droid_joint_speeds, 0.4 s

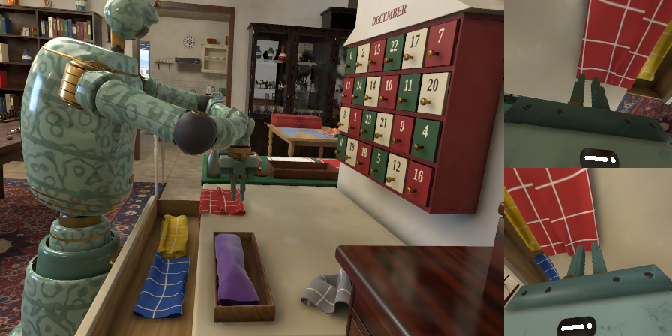R joints 87 34 -85 106 108 -108 16, 508 -127 801, 3 0 -100, 100 0 3, 14. L joints 91 29 -91 103 108 -102 16, 510 97 801, 3 -1 -100, -100 1 -3, 14. Torso joints 224. Base. Camera 413 -1162 1118, 12 97 -21, 99 -11 6

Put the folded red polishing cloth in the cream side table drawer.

[0.01, -0.05, 0.01, -0.16, 0.09, -0.02, -0.10, 0.88, 0.00, -0.04, 0.02, -0.15, 0.08, -0.02, -0.11, 0.88, 0.000, 0.000, 0.000, 0.000]
